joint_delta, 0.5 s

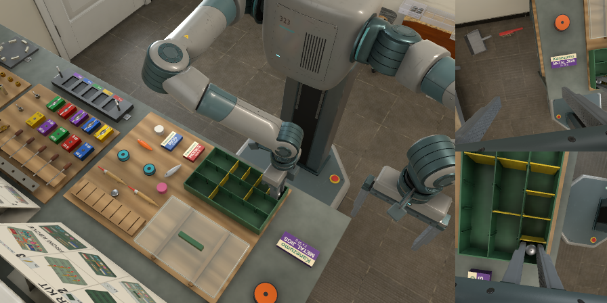R joints 98 -4 -109 105 -87 69 16, 436 135 36, 0 -1 -100, -100 -1 0, 23. L joints 105 69 -83 113 -77 107 -134, 494 422 258, 0 0 -100, 0 -100 0, 128. Torso joints 652. Base. Camera 975 352 1053, -46 -34 -82, -57 82 -1

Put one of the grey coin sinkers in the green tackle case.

R492498492498489494503495 B500500500
